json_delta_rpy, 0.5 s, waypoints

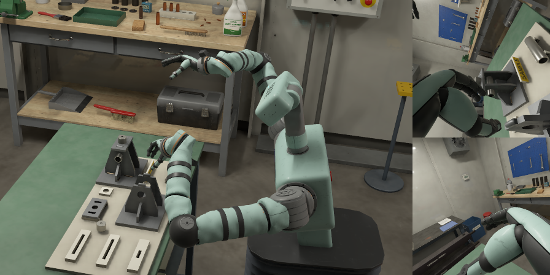R 531 -266 403, 85 32 -41, 40 -91 11, 81, tips 13 -10 103, 18 89 104, 3 90 105. L 539 -17 187, 50 -7 -86, -26 94 -23, 43, tips 13 -12 104, 17 -67 105, 3 -67 105. Base. Camera 269 1644 1241, 5 -87 -49, -99 -9 6

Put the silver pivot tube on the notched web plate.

{"right": {"position": {"x": 0.0, "y": -0.5, "z": 0.0}}, "left": {"position": {"x": -22.8, "y": -85.0, "z": -41.2}, "rotation": {"roll": -12.6, "pitch": 7.2, "yaw": 27.9}, "grip": 0.54, "thumb": {"thumb_x": 0.0, "thumb_y": 0.5, "thumb_z": 0.4}, "index": {"index_x": -0.1, "index_y": 0.1, "index_z": 0.0}, "middle": {"middle_x": 0.0, "middle_y": 0.4, "middle_z": -0.1}}, "base": {"forward": 0.0, "left": -0.1, "turn_left": 0.0}}
